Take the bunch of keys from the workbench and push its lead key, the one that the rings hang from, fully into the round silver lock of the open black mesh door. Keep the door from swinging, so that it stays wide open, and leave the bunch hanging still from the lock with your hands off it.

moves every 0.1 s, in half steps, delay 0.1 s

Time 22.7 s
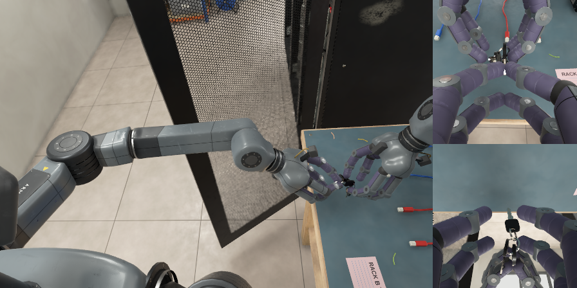C549 R567681360455589501497500400030t522475676i522525676m478525676r478476676e568621257 L548678358577563495493500400000t522507675i522492675m478493675r478507675e391628362

hold
hold
hold
L494498501500500504500
L489498502501500513500
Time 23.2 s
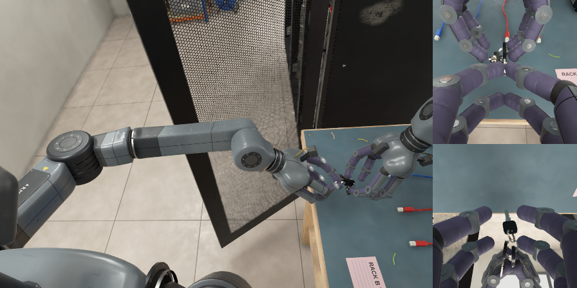C549 R567681360455589501497500400030t522475676i522525676m478525676r478476676e568621257 L547678358576564495493500400000t522507675i522492675m478493675r478507675e391627362

L484496501501500521500
L478494499502502527500
L478494499502502529500
L478494502502500529500
L478494502502500529500
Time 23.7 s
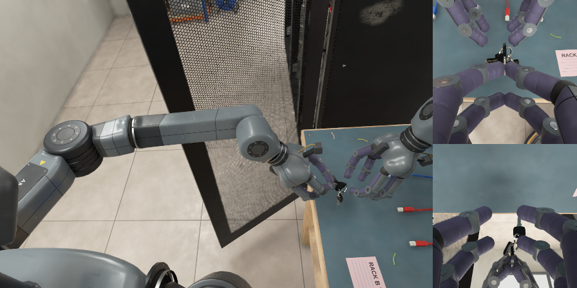C549 R567681360455589501497500400030t522475676i522525676m478525676r478476676e568621257 L541678359559581495493500400000t522507675i522492675m478493675r478507675e396617361

L478494502503500531500
L479496501503500531500
L479496501502500529500
L481496500501500525500
L484496501502500522500
